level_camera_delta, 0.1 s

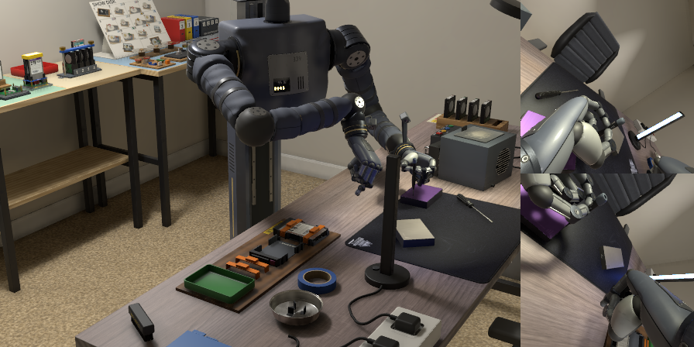R 247 722 1752, -36 92 -18, 70 14 -70, 0, tips 21 44 81, 17 48 125, 6 44 75, -10 40 66, -23 39 60. L 402 697 1805, -47 6 -88, -88 -5 46, 0, tips 19 -37 106, 21 -54 108, 6 -45 62, -10 -43 56, -22 -42 51. Base. Camera 798, 0 36 93, 100 1 0

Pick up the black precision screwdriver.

R500500500t500500500i499501500m500500500r500500500l500500500 L499500499501505500501t501493497i500507496r500501500l500500500 B500500500
